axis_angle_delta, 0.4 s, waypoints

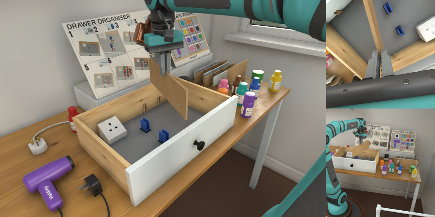R 497 101 237, 1 -1 -100, -12 99 -1, 5. Base. Camera -120 281 500, 82 -22 -53, -29 -96 -4

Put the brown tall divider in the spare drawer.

position: -3.7 5.8 0.0; rotation: 0.07 0.05 1.00 8.7; gripper: 0.0
